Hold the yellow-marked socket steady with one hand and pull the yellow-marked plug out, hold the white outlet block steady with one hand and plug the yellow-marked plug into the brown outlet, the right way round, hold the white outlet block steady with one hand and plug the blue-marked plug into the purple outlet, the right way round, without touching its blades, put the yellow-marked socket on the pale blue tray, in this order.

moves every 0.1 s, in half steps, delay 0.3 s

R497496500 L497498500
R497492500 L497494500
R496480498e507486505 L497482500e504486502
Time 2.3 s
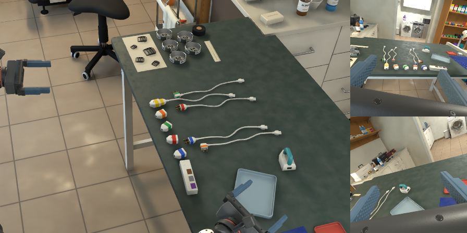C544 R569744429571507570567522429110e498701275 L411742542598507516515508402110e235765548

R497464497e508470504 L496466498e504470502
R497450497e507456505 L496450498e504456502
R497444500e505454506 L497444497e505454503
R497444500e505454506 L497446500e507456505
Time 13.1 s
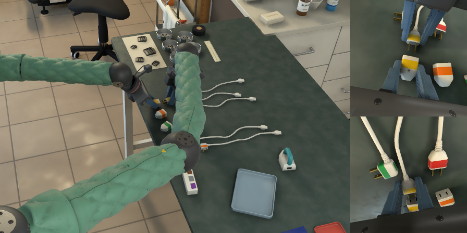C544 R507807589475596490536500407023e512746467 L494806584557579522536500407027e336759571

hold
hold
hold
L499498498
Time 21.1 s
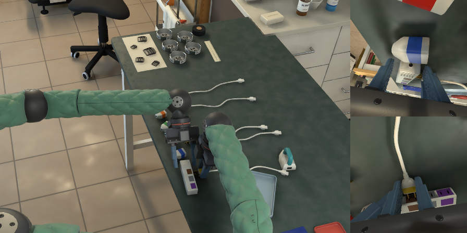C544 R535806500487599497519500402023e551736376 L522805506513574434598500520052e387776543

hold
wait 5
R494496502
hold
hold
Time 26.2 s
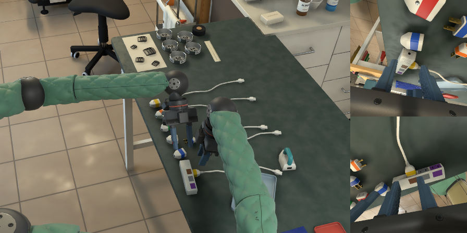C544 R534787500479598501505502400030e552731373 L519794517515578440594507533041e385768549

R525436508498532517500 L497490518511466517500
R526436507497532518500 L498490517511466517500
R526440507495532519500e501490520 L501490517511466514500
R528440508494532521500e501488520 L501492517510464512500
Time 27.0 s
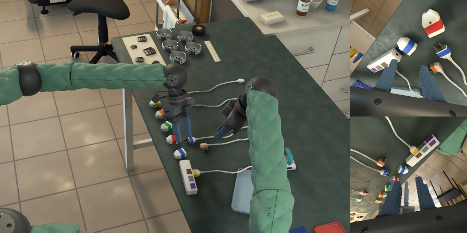C544 R546761503456589511459491409026e552725372 L520791525520591462563518576041e383756555

R528442508489530522500 L501494517511464507500
R528444508488530523500 L503494516511464507500e516482495
R528444508488528523500 L503496516509464505500e519480495
R528444508488528523500 L503496516508464504500e518486493
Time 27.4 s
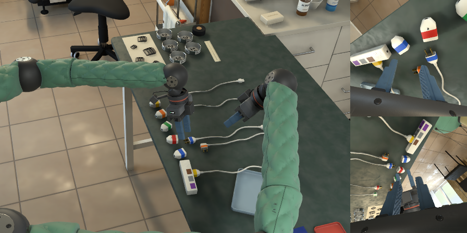C544 R552749505446583516442477422026e552723374 L521790529521594475539516591041e383752556

R526446510486528524500 L503498516508464504500
R524448511485526525500 L503498513510466502500
R524452511485526525500e499492540 L503498513508468501500
R523452509485526525500e499490540 L503500510508468501500
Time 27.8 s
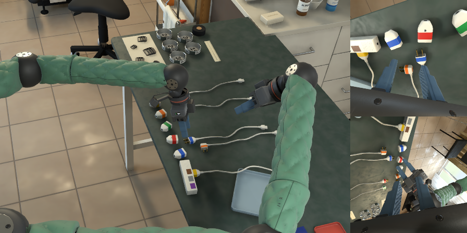C544 R559738507436574521433460438026e552721377 L522790533522597487513510599041e384748557

R522452508483524524500e496494542 L502502509507470499500
R519454510482522525500e497494547 L505502506507472499500e515502487
R514460511482522525500 L504504507507474499500
R512462511480522526500 L504502505504480499500
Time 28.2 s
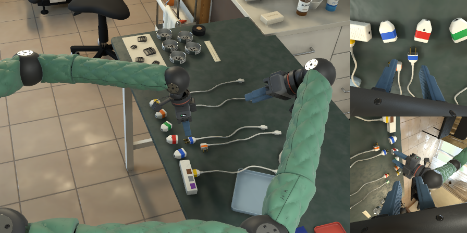C544 R565728510427564526432440457026e552719381 L523791535523597499488504599041e385746557

R509466511482520528500 L503502503503486497500
R502472512482518525500 L500500500502490499500
R496478511483516524500 L497498500
R491486508487512519500 L497498500
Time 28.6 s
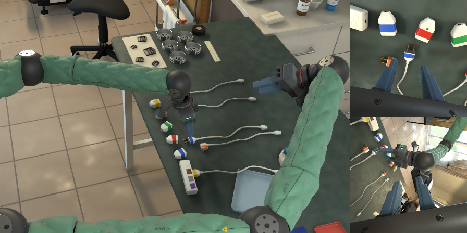C544 R569721512420553530440423477026e552717385 L525792537523597506472501596041e387746556

R491492505492508512500
R493494504495504507500
hold
hold
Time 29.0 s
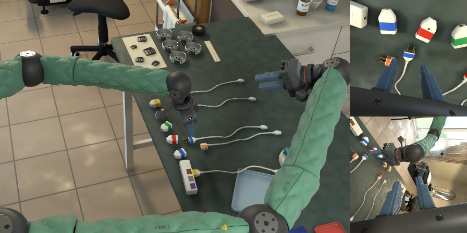C544 R569718514416543533452413492026e552718387 L525793537523597507469500595041e387746555

hold
L500506500
L503520500502498499500
L507538502
L508548504
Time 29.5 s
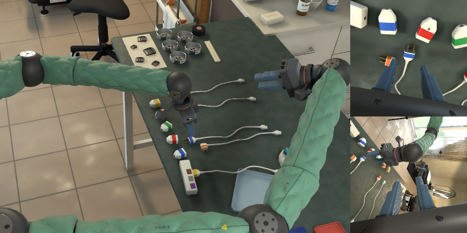C544 R569717515416542533453412493026e552718388 L525793537523597507469500595041e387746555

L508546504
L507538502
L503524500
L500510500
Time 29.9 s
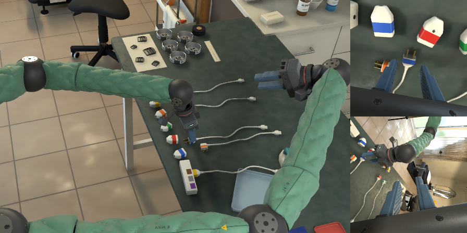C544 R569717515416542533453412493026e552718388 L527802538523597508468500595041e388750554

hold
L497498500
L497496500500500500460
Le515500490
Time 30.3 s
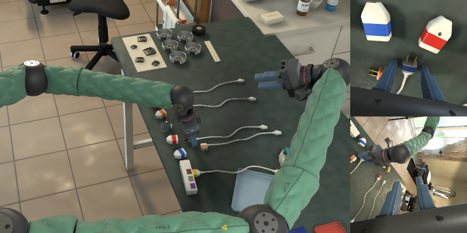C544 R569717515416542533453412493026e552718388 L528807538523597508468500595041e389753552

L499496498
hold
hold
hold
L497490500
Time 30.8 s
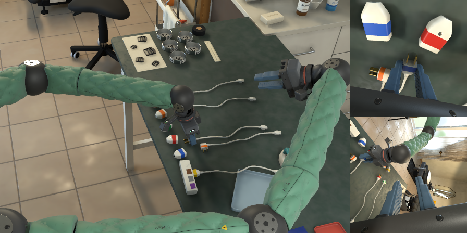C544 R569717515416542533453412493026e552718388 L528807538523597508468500595023e389753552

L497480500
L497458500
L496438498500500497500
L497414497499500496500e511466501
L499400496498498494500e514458501
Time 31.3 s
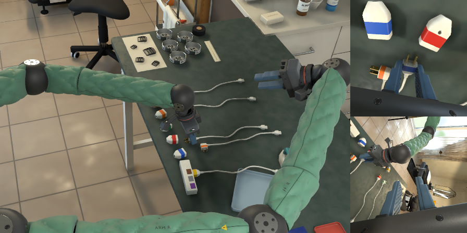C544 R569717515416542533453412493026e552718388 L529805538523597508468500595023e389752552

L500388497496498493500e514456501
L499388496495496491500e511462501
L501384494493496485500e505468503
L503386495490494482500
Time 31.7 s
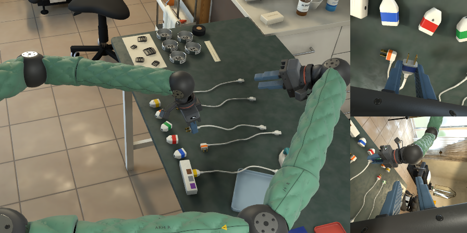C544 R569717515416542533453412493026e552718388 L529789538526596508467501595023e389744555

L503392495488494476500
L504402492486492473500
L505414491483492470500
L507428489481492467500e488522505
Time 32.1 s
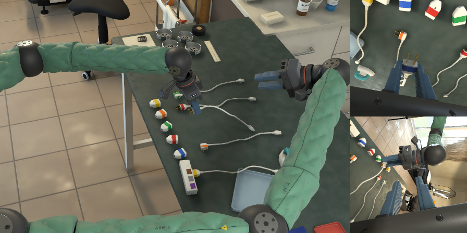C544 R569717515416542533453412493026e552718388 L529766537535594504465509593023e387736557

Re496496524 L507444489481492467500
L504452489481492467500
R497492497 L505462488479492465500
L504472489478494467500
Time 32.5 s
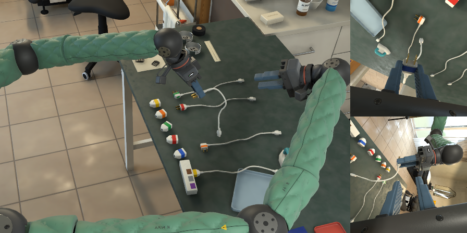C544 R569717514416542533453412493026e552718388 L531748535554584496463527589023e382737560

R497496500 L505478488476494468500
R496500501 L504480486476496468500
R491500502 L503484487476496468500
R487500500 L503486487476496468500
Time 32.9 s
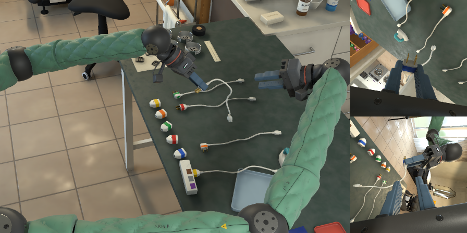C544 R569717514416542533453412493026e552717387 L533740533572568488468549581023e376747561

R484500503 L503490487475498469500
R484502503 L503490487476500471500
R481504505 L501492489475500469500e499572470
R479504506 L501494489473500470500
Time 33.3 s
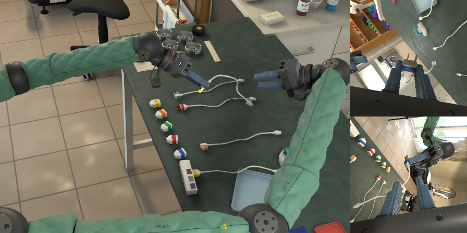C544 R568718515416542533453412493026e552717387 L534737531586547481478568570023e372762559

R478504508 L500494487473500470500
R475506507502500499500 L501494486473502470500
R474508506 L499496486475504469500
R472508507 L499496486475506469500
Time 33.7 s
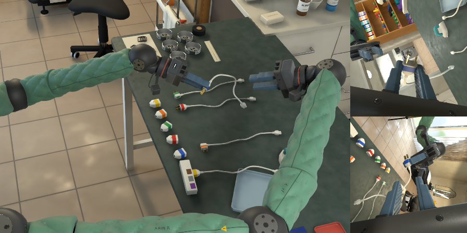C544 R565719516416542533453412493026e552719387 L535736529594524474494583556023e370776553

R469510510 L499496486473506470500
R468510511 L500494487474506472500
R466512512e498508520 L497496487474508472500e521540457
R462512513e498506520 L497492484474508472500e546582395
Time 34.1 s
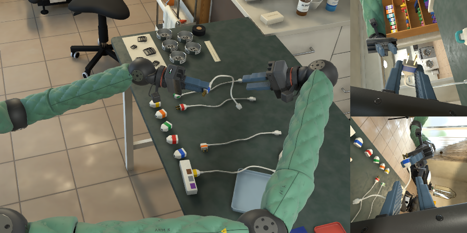C544 R560722517416543533453412493026e552720386 L536735526595498469514591539023e370792544

R460514514 L495492488477508475500e562594364
R464514509 L499498480479508478500e561578373
R472508507 L497492487486504483500e543540416
R476506509 L497496490491502489500e533526439
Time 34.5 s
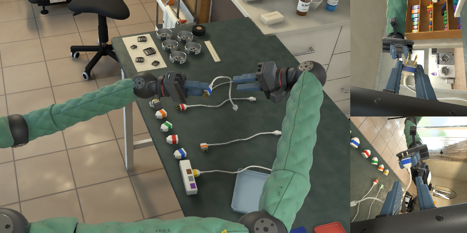C544 R553725520416543533453412493026e552721385 L536734524591473467534592520023e373804532

L495494497495502494500e523508465
R493498501 Le517500483
hold
hold
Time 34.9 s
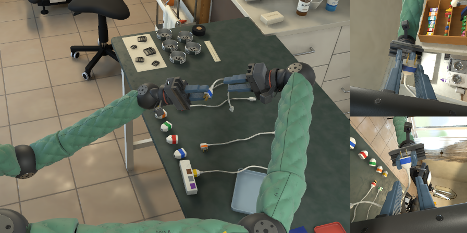C544 R548728523416542533453412493026e552722385 L536734521585459467546588509023e380816514

hold
hold
hold
hold
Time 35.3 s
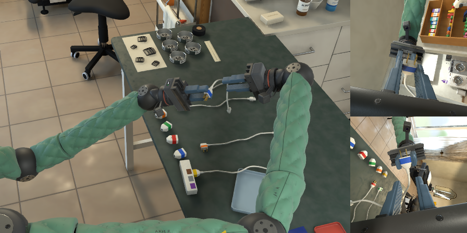C544 R547728523416542533453412493026e552722385 L536734521584458467547588507023e381817512

hold
hold
hold
hold
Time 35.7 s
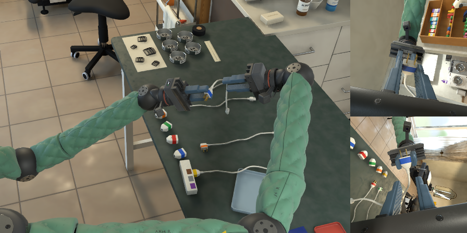C544 R547728523416542533453412493026e552722385 L536734521584458467547588507023e381817512

hold
hold
hold
hold
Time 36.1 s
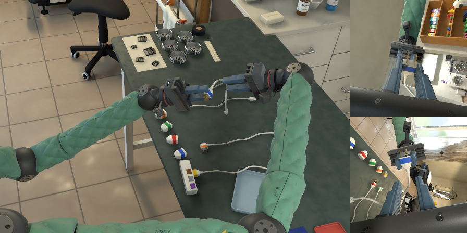C544 R547728523416542533453412493026e552722385 L536734521584458467547588507023e381817512

hold
hold
hold
hold
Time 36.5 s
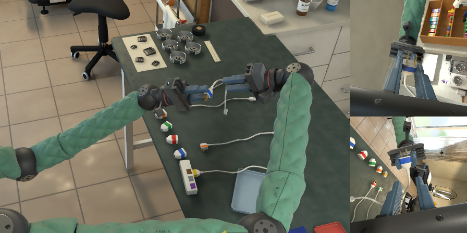C544 R547728523416542533453412493026e552722385 L536734521584458467547588507023e381817512

hold
R487500503
R477506506
R466512512
R460514514500498500500
R460514514
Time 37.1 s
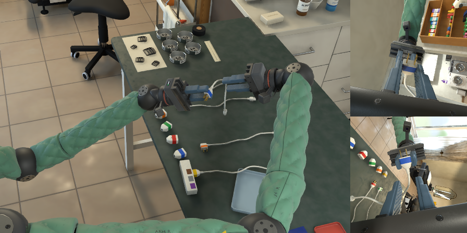C544 R547728523416542533453412493026e552722385 L536734521585458467547588507023e381817512

R466510512
R477506506
R486502501
R493500501
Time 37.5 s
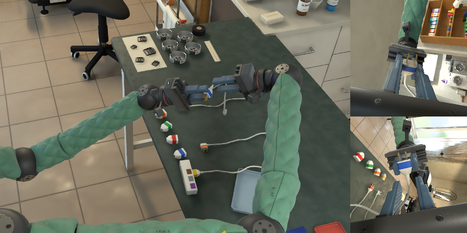C544 R540732526415542532453412492026e552725386 L536734521585458467547588507023e381817512

hold
R496496501502500499474
hold
hold
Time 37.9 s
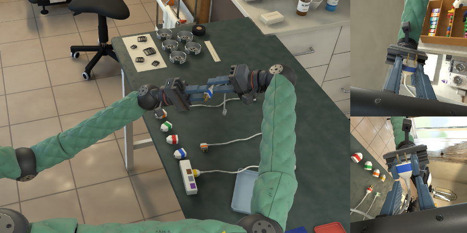C544 R537733527415542532453412492026e552726387 L536734521585458467547588507023e381817512

hold
hold
hold
L497496500500500500510
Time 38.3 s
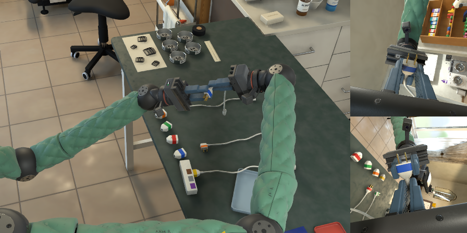C544 R537733527416543533453412492006e552726387 L536734521585458467547588507023e381817512

L497496500500500500509
hold
hold
L492496499
L484500503
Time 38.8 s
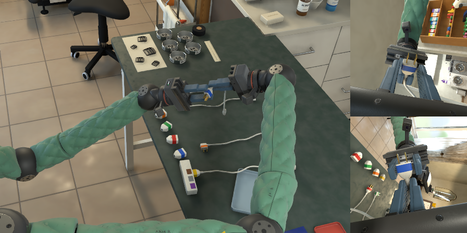C544 R537733527416543533453412492006e552726387 L536734521585458467547588507032e381816512

R497496497 L475508507
R498494494497500500500 L463516512500502503500
R500490484494502499500e501490507 L458520511498508507500
R504488476490504498500e501486494 L458522511496512514500
R509486467485506494500 L467522504494518518500
